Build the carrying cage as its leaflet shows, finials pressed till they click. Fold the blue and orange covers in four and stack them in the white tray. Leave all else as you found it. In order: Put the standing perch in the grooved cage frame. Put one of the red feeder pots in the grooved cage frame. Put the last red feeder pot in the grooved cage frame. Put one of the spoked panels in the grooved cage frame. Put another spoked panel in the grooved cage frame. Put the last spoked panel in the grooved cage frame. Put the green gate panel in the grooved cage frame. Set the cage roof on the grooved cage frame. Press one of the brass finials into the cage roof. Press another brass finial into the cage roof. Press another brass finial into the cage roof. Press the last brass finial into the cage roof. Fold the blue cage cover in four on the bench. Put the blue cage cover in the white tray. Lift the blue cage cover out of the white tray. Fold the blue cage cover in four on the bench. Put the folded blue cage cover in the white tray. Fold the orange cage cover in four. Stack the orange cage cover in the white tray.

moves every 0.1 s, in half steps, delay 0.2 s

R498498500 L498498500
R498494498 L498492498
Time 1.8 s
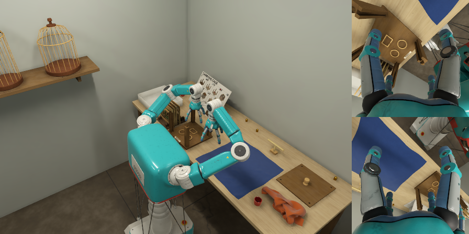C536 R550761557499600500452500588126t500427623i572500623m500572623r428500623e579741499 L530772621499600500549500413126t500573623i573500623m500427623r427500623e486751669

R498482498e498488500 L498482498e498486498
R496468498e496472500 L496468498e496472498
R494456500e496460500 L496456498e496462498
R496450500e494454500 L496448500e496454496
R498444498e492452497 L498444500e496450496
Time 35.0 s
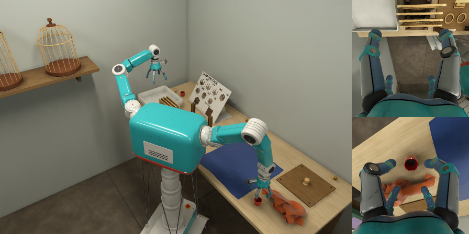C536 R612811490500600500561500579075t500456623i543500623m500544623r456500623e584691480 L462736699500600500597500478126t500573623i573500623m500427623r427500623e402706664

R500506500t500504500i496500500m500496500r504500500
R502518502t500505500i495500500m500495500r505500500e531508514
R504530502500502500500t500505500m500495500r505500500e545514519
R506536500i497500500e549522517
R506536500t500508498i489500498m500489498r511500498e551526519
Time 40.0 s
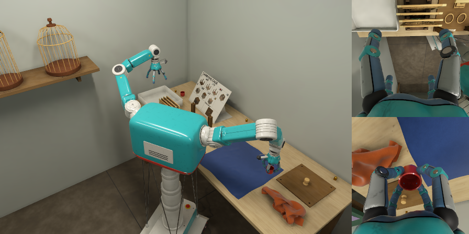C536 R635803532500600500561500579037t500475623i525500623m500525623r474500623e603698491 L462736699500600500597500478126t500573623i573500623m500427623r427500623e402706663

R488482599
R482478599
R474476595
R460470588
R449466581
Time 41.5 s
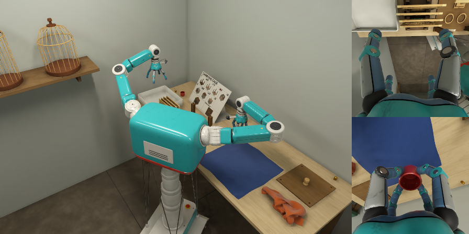C536 R597779597500600500561500579037t500475623i525500623m500525623r474500623e629732533 L462736699500600500597500478126t500573623i573500623m500427623r427500623e402706663

R424466561e483500605
R418472557e476488601
R413478551e468476594
R407484544e460480594
R405490538
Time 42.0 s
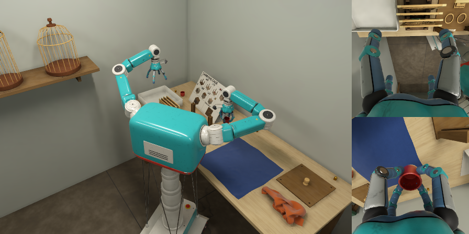C536 R573771615500600500561500579037t500475623i525500623m500525623r474500623e624731561 L462736700500600500597500478126t500573623i573500623m500427623r427500623e402706663

R404492536
R404494534
R404494534
R404494536
R404494536
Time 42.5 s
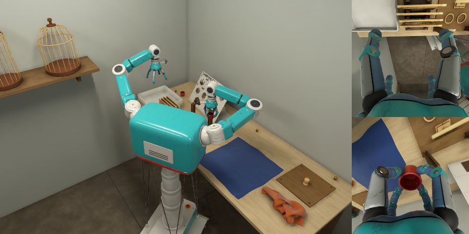C536 R550770624500600500561500579037t500475623i525500623m500525623r474500623e609729584 L462736700500600500597500478126t500573623i573500623m500427623r427500623e402706664

R402494534
R404500534
R414524531
R428550528
R455574519
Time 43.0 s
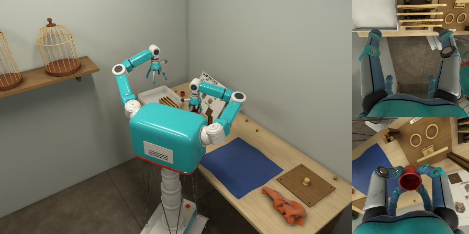C536 R525772633500600500561500579037t500475623i525500623m500525623r474500623e588728601 L462736700500600500597500478126t500573623i573500623m500427623r427500623e402706664

R477588511
R492586503
R498572500
R498554500
R498538500
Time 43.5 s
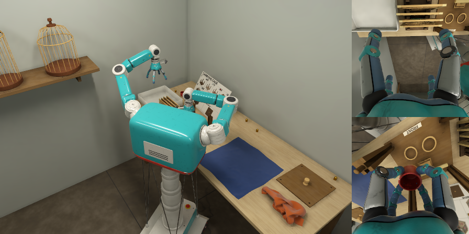C536 R518793636500600500561500579037t500475623i525500623m500525623r474500623e583740604 L462736700500600500597500478126t500573623i573500623m500427623r427500623e402706664

R500518498
R500504498
hold
hold
R498508498
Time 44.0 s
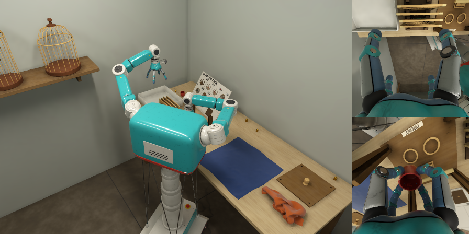C536 R518799636500600500561500579037t500475623i525500623m500525623r474500623e583743604 L462736700500600500597500478126t500573623i573500623m500427623r427500623e402706664

R498522498e496506502
R498534498
R500542500
R500548500
R500550498
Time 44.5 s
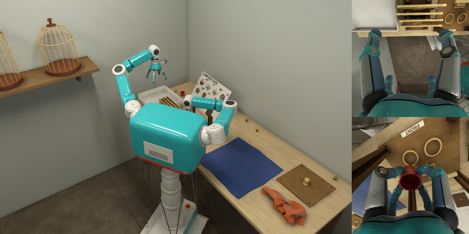C536 R518806636500600500561500579037t500475623i525500623m500525623r474500623e582747604 L462736700500600500597500478126t500573623i573500623m500427623r427500623e402706664

R498548498
R500546498
R500540500
R500534498
R498526498
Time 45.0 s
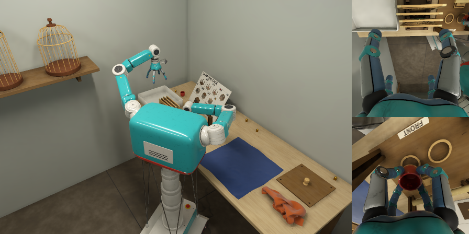C536 R518819636500600500561500579037t500475623i525500623m500525623r474500623e581754603 L462736700500600500597500478126t500573623i573500623m500427623r427500623e402706663

R498518498
R500508500
hold
hold
hold
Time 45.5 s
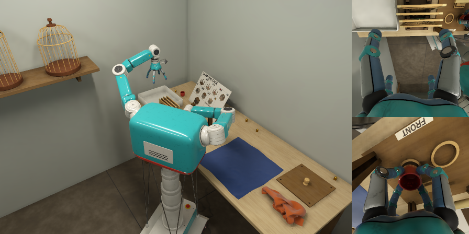C536 R518824636500600500561500579037t500475623i525500623m500525623r474500623e581757603 L462736700500600500597500478126t500573623i573500623m500427623r427500623e402706664

hold
R498498498
R498502498
R498504498
R498504498
R500504498
R500506498
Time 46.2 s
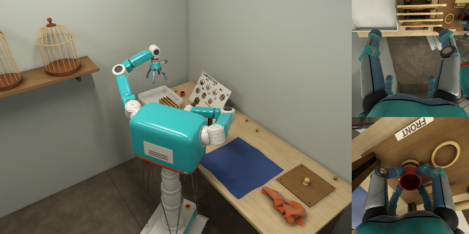C536 R517825636500600500561500579037t500475623i525500623m500525623r474500623e581758603 L462736700500600500597500478126t500573623i573500623m500427623r427500623e402706664

R500506498
R498504498
R498504500
R500504500
R500506498
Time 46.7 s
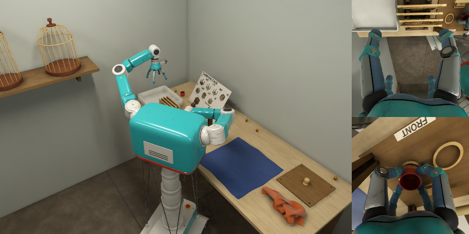C536 R517827636500600500561500579037t500475623i525500623m500525623r474500623e580759602 L462736700500600500597500478126t500573623i573500623m500427623r427500623e402706664

R500504498
R500504498
R500498498
hold
hold
hold
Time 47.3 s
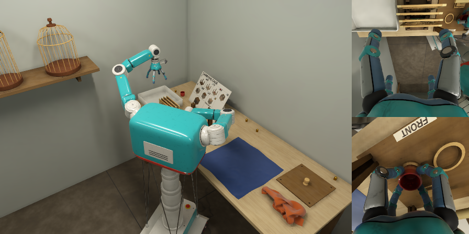C536 R517828636500600500561500579037t500475623i525500623m500525623r474500623e580759602 L462736700500600500597500478126t500573623i573500623m500427623r427500623e402706664

hold
hold
hold
R498500500
hold
R500502498
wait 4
R500498498
hold
hold
hold
Rt500511496i483499493m500483493r517499494
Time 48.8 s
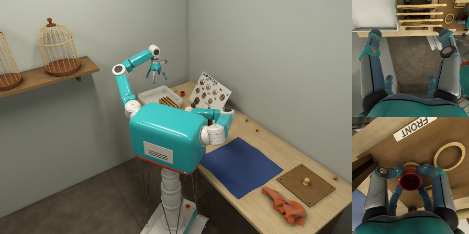C536 R517828636500600500561500579040t500473623i526500624m500527623r473500623e580760602 L462736700500600500597500478126t500573623i573500623m500427623r427500623e402706664

Ri483499493r517499494
Ri483499493r517499494
Ri483499493r517499493
Rt500508497i487499495m500487495r513499495
Rt500503499i495500499m500496499r504500499
Rt500499500i501500500m500501500r499500500
Rt500498500i502500500m500502500r498500500
Rt500497500i503500500m500503500r497500500
Rt500496500i504500500m500504500r496500500
Rt500492500i509500500m500508500r493500500
hold
Ri505500500
hold
Rr499500500
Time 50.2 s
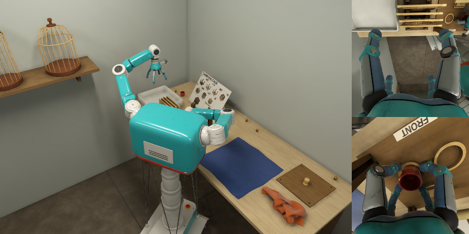C536 R518828636500600500561500579056t500465623i535500624m500534623r466500623e580760602 L462736700500600500597500478126t500573623i573500623m500427623r427500623e402706663

Rr499500500
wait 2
R498476500
R498454500
R500442500
R500442500498500500500
R500442500
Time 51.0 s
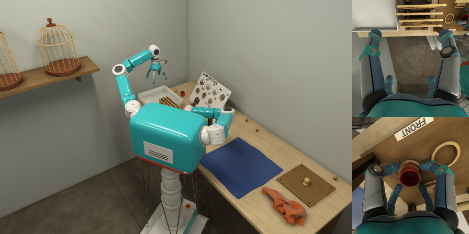C536 R517822636500600500561500579058t500464623i535500624m500536623r464500623e581756603 L462736700500600500597500478126t500573623i573500623m500427623r427500623e402706664

R498442500
R498450498
R500462498
R500478498
hold
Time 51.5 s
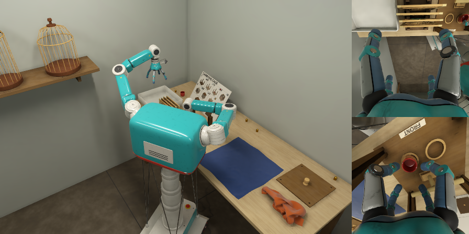C536 R517808637500600500561500579058t500464623i535500624m500536623r464500623e582749604 L462736700500600500597500478126t500573623i573500623m500427623r427500623e402706664

hold
hold
R500494500 L498492498
R500482500e498498498 L498480498e502498506
R500464498e498492496 L500464498e503490510
R498452498e496484494 L500452498e505480510
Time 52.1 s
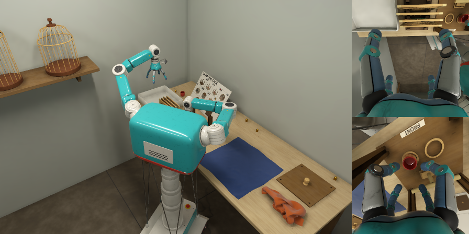C536 R518806637500600499561500579058t500464623i535500624m500536623r464500623e582748604 L462735700500600500597500478126t500573623i573500623m500427623r427500623e403706664

R498444498e496478496 L498444496e507472508
R498446498e496476496 L498446498e508470506
R500452498e496476496 L500452498e506470504
R500460498e496478496 L500458498e504470504
R500460500e496478496 L500460498e502470504
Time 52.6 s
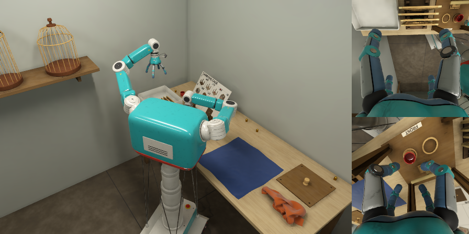C536 R517793637500600499561501579058t500464623i535500624m500536623r464500623e581742602 L462722699500600500597500477126t500573623i573500623m500427623r427500623e404699666

R498462498e494482496 L498462498e502472504
R498468498e492488494 L498468498e498472504
Re494502494 Le498482502
hold
R500498498
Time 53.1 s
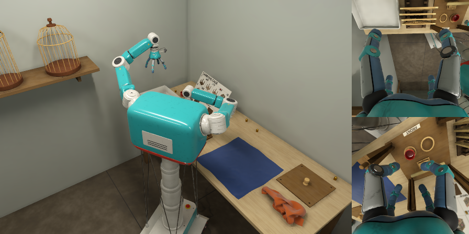C536 R517784637500600500561500579058t500464623i535500624m500536623r464500623e580739601 L462713699500600500597500478126t500573623i573500623m500427623r427500623e404692667

hold
hold
R500472498t500497500i504500499m500503500r497500500e506476504
R506448494t500488500i512500499m500512500r488500500e514452507
R531438486500504500500t500481500i520500500m500520500r480500500e540436497
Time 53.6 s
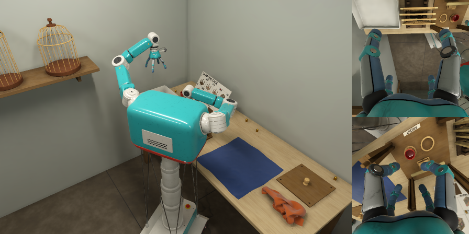C536 R518784637500600499561501579058t500464623i535500624m500536623r464500623e580737601 L462714699500600500597500478126t500573623i573500623m500427623r427500623e404692667

R558442472500508500500t500478500i523500500m500523500r477500500e563442480
R580460463500510500500e579468461
R591480458500510500500e579490449
R595494456500510500500
R595496456500510500500
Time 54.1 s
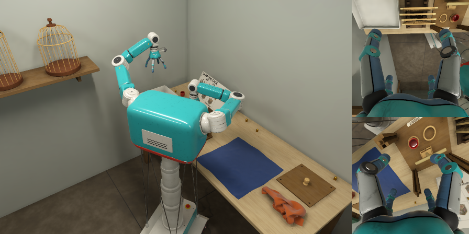C536 R534771630500600500566500575108t500439623i561500623m500561623r440500623e597726595 L462714699500600500597500478126t500573623i573500623m500427623r427500623e404692667

R595496456500510498500
R595496456498512498500
R593498458498512500500
R593498458500510500500
R595496456500510500500
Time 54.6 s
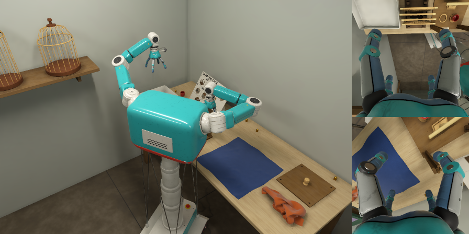C536 R557771620500600500573500568109t500439623i562500623m500562623r439500623e616726574 L462714699500600500597500477126t500573623i573500623m500427623r427500623e404692667

R593496454500512500500
R591498450500512500500
R588498445500512500500
R586498441500512500500
R584498439500512500500
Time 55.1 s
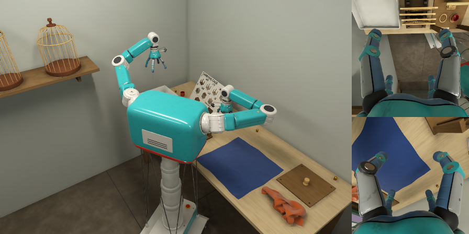C536 R585771607500600500580500560109t500439623i562500623m500562623r439500623e627722548 L462714700500600500597500478126t500573623i573500623m500427623r427500623e404692667

R582498437500512498500
R582498437498514498500
R582498437500514500500
R582498437500514500500
R582498437500512500500
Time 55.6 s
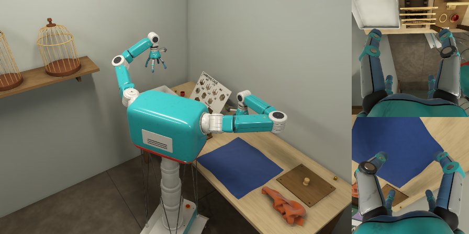C536 R606771592500600500586500551109t500439623i562500623m500562623r439500623e628712521 L462714699500600500597500478126t500573623i573500623m500427623r427500623e404692667

R582498437500512500500
R584498437500514500500
R584498437500514500500
R582498437500512500500
R582498437500512500500
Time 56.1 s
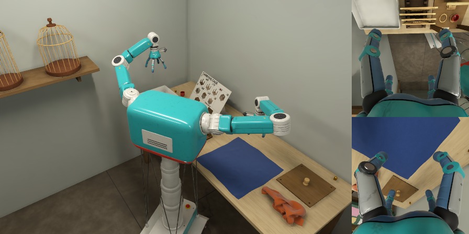C536 R628772576500600500592500540109t500439623i562500623m500562623r439500623e622699504 L462714699500600500597500477126t500573623i573500623m500427623r427500623e404692667

R582498437500514500500
R580498439500514500500
R572500444500512500500
R561498454500510498500
R546498465500508498500
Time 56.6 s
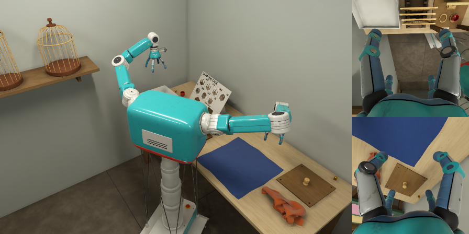C536 R650772559500600500596500528109t500439623i562500623m500562623r439500623e618693499 L462714699500600500597500477126t500573623i573500623m500427623r427500623e404692667

R532498474
R515498485500502500500
hold
R500498498
hold
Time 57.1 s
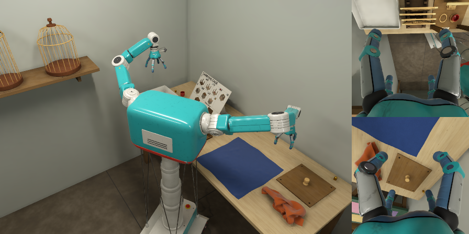C536 R660772552500600500597500524109t500439623i562500623m500562623r439500623e617693498 L462714699500600500597500478126t500573623i573500623m500427623r427500623e404692667

hold
B500500504
B499500512
B499500524
R498496500 L496496496 B499501534
L496496498 B498502541
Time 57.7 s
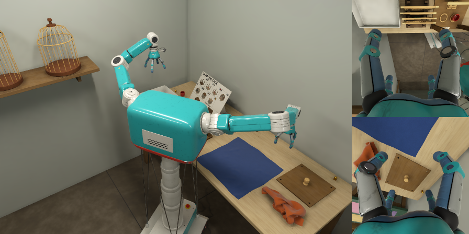C536 R660772557500600500596500527109t500439623i562500623m500562623r439500623e619693502 L458714698500600500598500481126t500573623i573500623m500427623r427500623e401692664

B498502548
R500498502 L498498500 B498503557
B498505564
B497506570
B497508575
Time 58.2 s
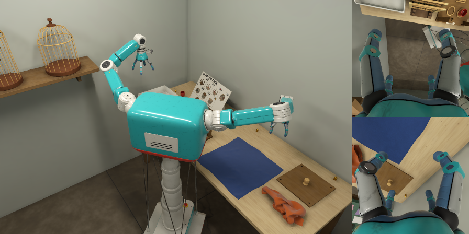C536 R658772588500600500590500543109t500439623i562500623m500562623r439500623e628693526 L433713689500600500600500498126t500573623i573500623m500427623r427500623e384692645

R498498500 B497510580
R498498502 L498498498 B498512584
B497514586
L498498500500498500500 B497516587
L500496498 B497519584
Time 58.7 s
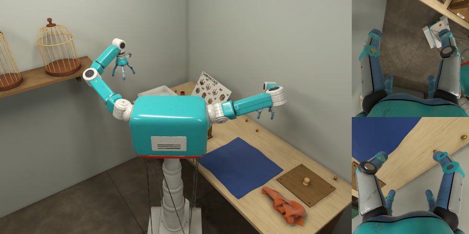C536 R644772634500600500574500567109t500439623i562500623m500562623r439500623e633694566 L399714668500600500596500526126t500573623i573500623m500427623r427500623e364692612

B496521581
B496524577
B496526576
B496528569
R500498498 B495531561
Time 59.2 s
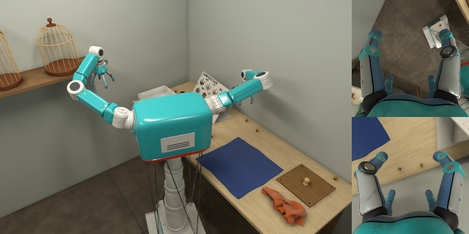C536 R615772677500600500551500586109t500439623i562500623m500562623r439500623e625694609 L372713638500600500584500554126t500573623i573500623m500427623r427500623e355692574

L500498500 B495533555
B495535550
R500498498 B495536540
L500500504 B495538530
R502502498m500497501 B495539526
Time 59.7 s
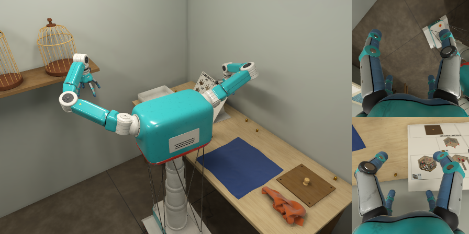C536 R590772700500600501534499594112t500439623i562500623m500564623r439500623e613693635 L358713614500600500572500570126t500573623i573500623m500427623r427500623e355692548

B496540519
Rm500499500 L502496498500502500500
R502496496
hold
hold
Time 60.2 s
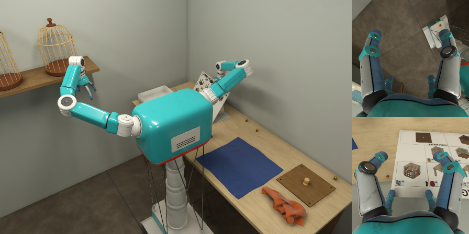C536 R583772705500600500529500596109t500439623i562500623m500561623r439500623e609693642 L356714608500600500569500573126t500573623i573500623m500427623r427500623e356692542

hold
hold
hold
hold
hold
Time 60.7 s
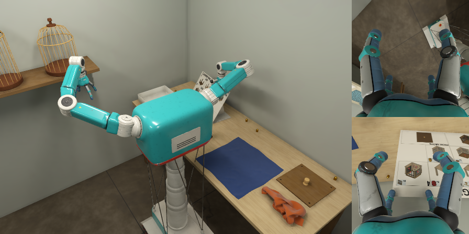C536 R583772705500600500529500596109t500439623i562500623m500561623r439500623e609693641 L357714608500600500569500573126t500573623i573500623m500427623r427500623e356692542

hold
B501500500
B507500502
B519500507
B533500511
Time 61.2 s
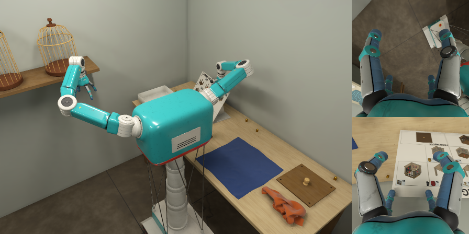C536 R582772706500600501528500596109t500439623i562500623m500561623r439500623e608693643 L356713608500600500568500573126t500573623i573500623m500427623r427500623e356692542

B545499503
B553499511
B557499517
B556500519
B552500517
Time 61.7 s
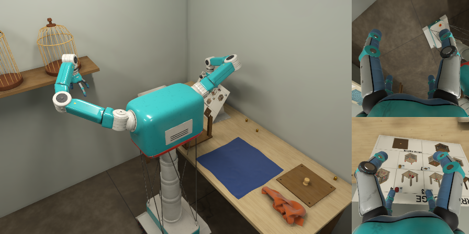C536 R559772732500600500522500598109t500439623i562500623m500561623r439500623e589693670 L339714620500600500564500577126t500573623i573500623m500427623r427500623e343692554

B543501512
B529501506
B514502499
hold
B502502496
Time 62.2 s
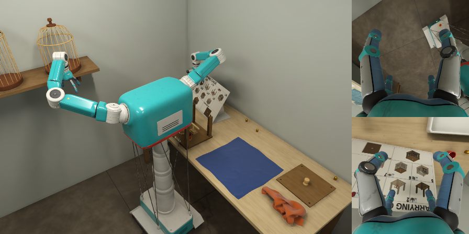C536 R539772751500600500517500598109t500439623i562500623m500561623r439500623e573693690 L325714629501600500560500580126t500573623i573500623m500427623r427500623e333692562

B503502497
B504502496
B505502495
B507502495
B508501494
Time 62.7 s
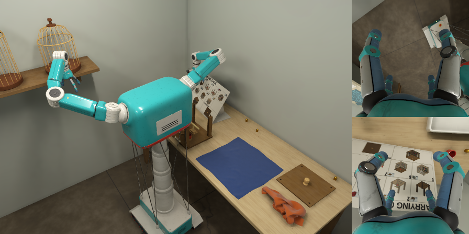C536 R539772752500600500518500598109t500439623i562500623m500561623r439500623e572693691 L324714631500600500560500580126t500573623i573500623m500427623r427500623e332692565

B508501493
B509501492
B511501492
B511501491
B510501490
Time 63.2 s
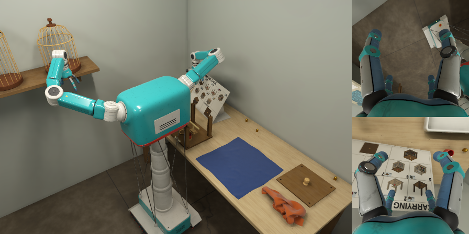C536 R538772755500600500519500598109t500439623i562500623m500561623r439500623e570693694 L322713635500600500561500579126t500573623i573500623m500427623r427500623e328692569

B510501490
B511500491
B510500491
B508500491
B508500492
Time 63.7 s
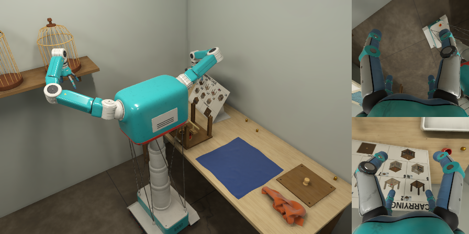C536 R537772758500600500521500598109t500439623i562500623m500561623r439500623e568693697 L319714642500600500562500578126t500573623i573500623m500427623r427500623e325692576

B507499494
B505499495
B504499496
hold
hold
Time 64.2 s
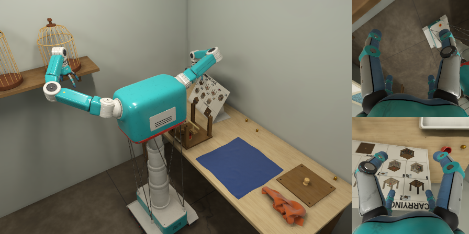C536 R537772759500600500522500598109t500439623i562500623m500561623r439500623e567693697 L318714646500600500563500577126t500573623i573500623m500427623r427500623e322692580

B501499500
B502499500
B502499499
B503499499
B504498499
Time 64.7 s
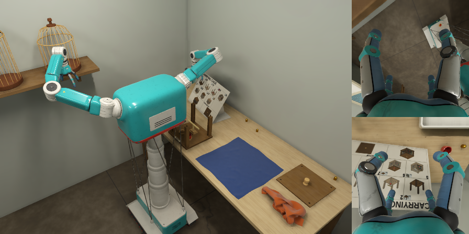C536 R537772759500600500522500598109t500439623i562500623m500561623r439500623e567693698 L317714647500600500564500577126t500573623i573500623m500427623r427500623e321692581

B505498498
B505498498
B505498498
B505498499
B504498499
